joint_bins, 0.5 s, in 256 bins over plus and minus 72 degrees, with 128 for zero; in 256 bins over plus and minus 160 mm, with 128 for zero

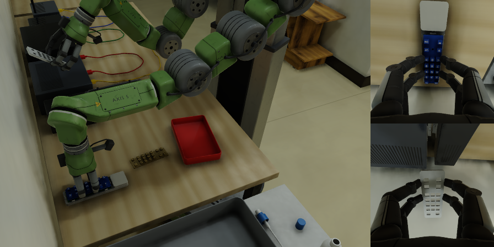R joints 18 -23 46 118 137 123 47, 483 -328 991, 64 -21 -74, 30 95 0, 39, tips 19 -26 145, 18 28 146, -18 28 146, -18 -27 145. L joints -19 52 2 39 37 -113 -56, 648 6 814, 0 0 -100, 38 93 0, 28, tips 19 22 146, 18 -22 146, -18 -23 146, -18 22 146. Torso joints 674. Base. Camera 920 558 1555, -58 -47 -66, -66 75 4

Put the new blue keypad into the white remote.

128 128 128 128 128 128 128 49 128 128 128 128 128 128 128 128 128 128 128 128 128 129 126 127 127 131 126 27 128 128 128 128 128 128 128 128 128 128 128 128 128 128 128 128
